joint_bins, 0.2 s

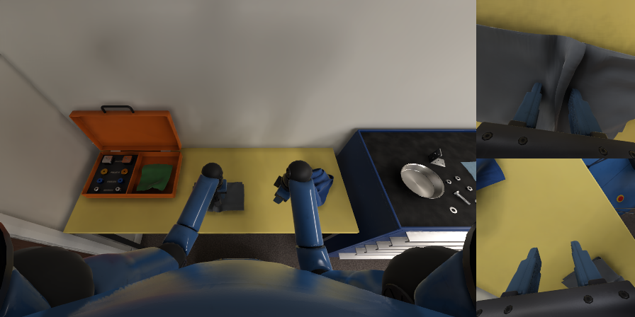R joints -4 -5 113 5 -105 -52, 411 -174 118, 5 8 -100, -84 54 0, 46. L joints -18 6 82 0 -89 18, 453 96 14, 0 0 -100, -1 100 0, 41. Torso joints 775. Base. Head 0 57. Camera 99 0 887, 54 0 -84, 0 -100 0

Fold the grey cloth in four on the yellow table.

128 128 128 128 128 128 125 128 128 128 128 128 128 110 128 128 128 128 128 128
